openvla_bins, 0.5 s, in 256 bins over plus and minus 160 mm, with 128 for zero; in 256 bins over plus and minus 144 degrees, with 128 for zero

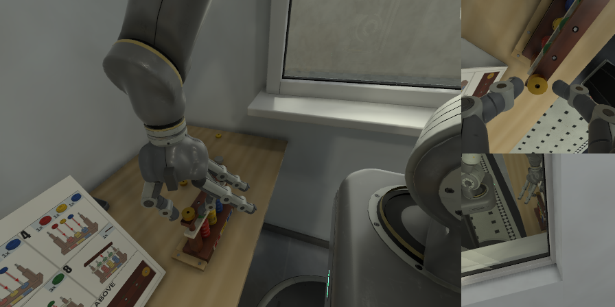R -88 115 424, 5 81 59, 99 -12 9, 37, tips 0 -31 176, 30 125 157, 0 29 178, -30 125 157. Base. Camera 511, -5 -81 -59

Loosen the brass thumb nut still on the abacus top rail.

128 128 128 128 128 128 29 128 135 128 128 128 128 128 121 128 128 128 128 128 128 128
